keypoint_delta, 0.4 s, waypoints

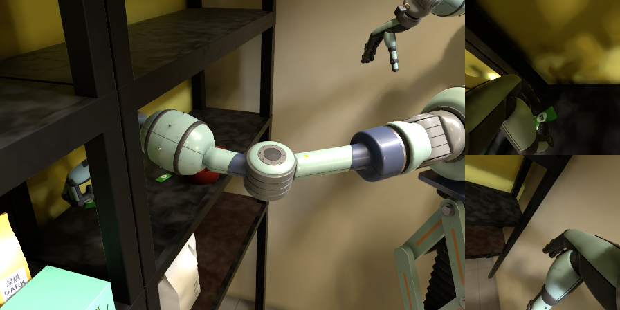R 424 289 1184, 0 100 0, -46 0 89, 96, tips 15 -12 123, 21 106 124, 4 106 125, -13 107 122. L -325 508 775, -3 100 -6, 90 5 43, 8, tips 18 -30 107, 18 -62 108, 6 -44 68, -10 -40 60. Camera 568, 0 44 90, 100 1 0

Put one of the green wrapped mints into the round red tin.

R500500499499500501499500501 L566496563479501493491499510t500498499i501504498m500499497r500499498
